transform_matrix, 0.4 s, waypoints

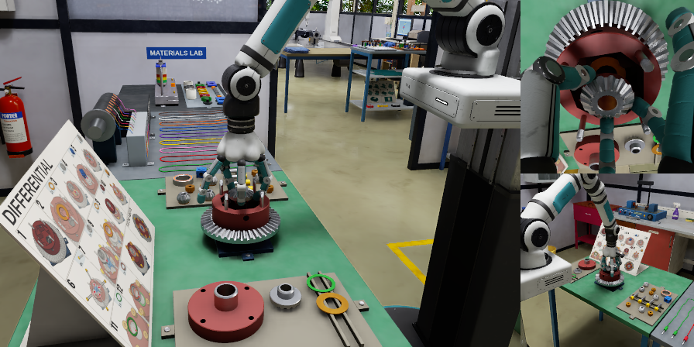R 604 127 111, -1 0 -100, -57 82 0, 54, tips 0 -34 146, 90 -29 145, 21 29 146, -21 28 146, -89 -29 145. Base. Camera 639 1008 513, -8 -92 -37, -100 8 2
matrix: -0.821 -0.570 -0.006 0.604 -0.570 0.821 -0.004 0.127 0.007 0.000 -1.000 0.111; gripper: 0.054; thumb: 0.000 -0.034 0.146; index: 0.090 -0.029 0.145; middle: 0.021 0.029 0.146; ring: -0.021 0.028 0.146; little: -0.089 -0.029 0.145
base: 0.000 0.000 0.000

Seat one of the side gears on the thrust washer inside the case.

matrix: -0.820 -0.573 -0.008 0.603 -0.573 0.820 -0.001 0.126 0.007 0.003 -1.000 0.103; gripper: 0.039; thumb: 0.000 -0.030 0.145; index: 0.089 -0.029 0.145; middle: 0.019 0.026 0.146; ring: -0.019 0.026 0.145
